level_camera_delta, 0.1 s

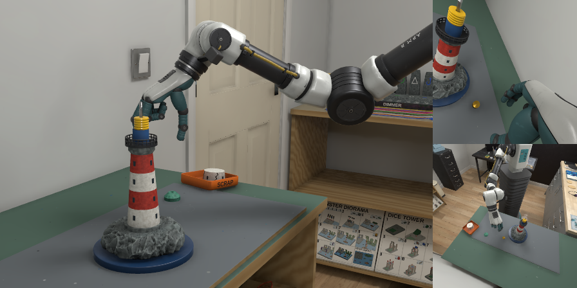R -109 235 1101, 0 100 1, -96 1 -28, 58, tips 15 10 125, 23 83 125, 7 84 125, -10 40 66, -21 39 59. Base. Camera 1268, 0 22 97, 100 -1 0

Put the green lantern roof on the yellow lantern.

R505546548500500500499t500500500i500500500r500500500l500500500 B500500500
